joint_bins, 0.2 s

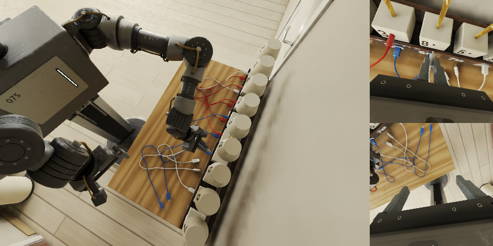R joints 124 6 -101 102 -75 32 -172, 456 -31 1210, 0 0 -100, 0 -100 0, 110. L joints 82 33 -107 104 -66 -51 -7, 607 267 940, 62 17 -77, 27 -96 0, 11. Torso joints 825. Camera 668 110 1728, -26 23 -94, 74 67 -4

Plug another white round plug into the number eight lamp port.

128 128 128 128 128 128 128 255 126 129 131 127 128 127 124 0 128
